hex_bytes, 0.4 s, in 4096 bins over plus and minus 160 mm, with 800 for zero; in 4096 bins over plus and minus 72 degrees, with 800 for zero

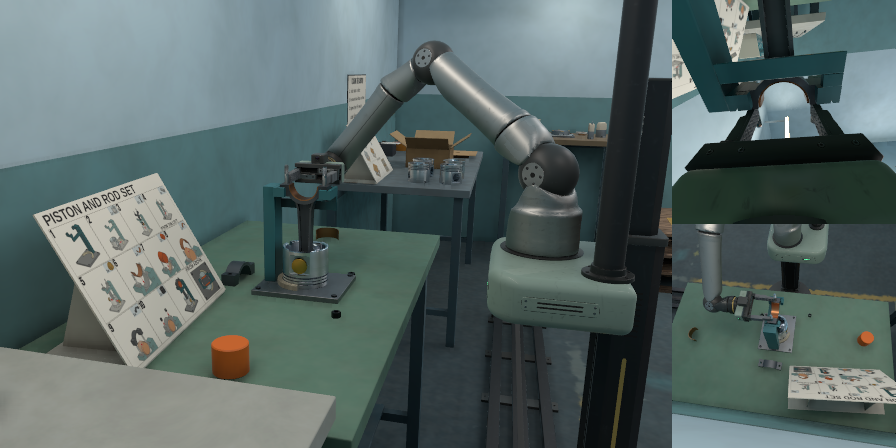R -61 238 1385, -26 0 -97, 97 0 -26, 75. Camera 1269, 0 24 97, 100 -1 0

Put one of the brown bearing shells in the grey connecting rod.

6EA7A574F802842759521
